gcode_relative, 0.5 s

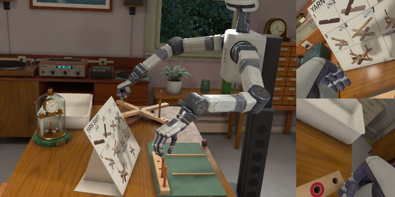R 717 -115 61, 0 0 -100, 99 -16 0, 0, tips 21 44 81, 17 47 124, 7 44 75, -10 40 66, -23 38 60. L 465 744 142, 4 5 -100, -94 -34 -6, 30, tips 15 -25 124, 21 -69 125, 4 -69 126, -12 -70 122, -28 -72 109. Base. Camera 509 1983 747, 2 -95 -30, -100 -4 5

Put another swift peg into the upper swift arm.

T2 G91 G1 X1.4 Y0.9 Z-10.8 A0.0 B0.0 C0.0 S22.7
T2 M100 (thumb) -0.1 -4.7 -0.5
T2 M100 (index) 0.0 3.6 -0.5
T2 M100 (middle) 0.0 3.6 -0.5
T2 M100 (ring) 0.0 5.1 0.0
T2 M100 (little) 0.0 5.2 0.0
